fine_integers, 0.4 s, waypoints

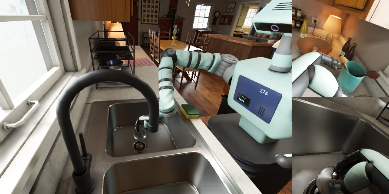R 552 -126 838, 26 22 -94, 65 -76 0, 13, tips 13 26 105, 20 53 105, 6 51 106. L 471 385 1223, 89 -2 -46, 3 -99 11, 81, tips 13 10 103, 18 -89 104, 3 -89 105. Camera 645 400 1355, -18 -85 -50, -98 19 4
55187,-12564,83817,-27960,-10263,-4870,1330,1320,2595,10464,2006,5309,10506,551,5061,10552,47147,38523,122308,26159,1309,15888,8060,1269,1027,10333,1783,-8897,10428,341,-8946,10526

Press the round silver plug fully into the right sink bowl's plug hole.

55172,-12081,79422,-28065,-10340,-4882,0,1402,3699,10163,1944,4821,10425,526,4560,10356,47162,38522,122304,26163,1306,15887,8060,1268,1024,10334,1784,-8896,10429,341,-8944,10527
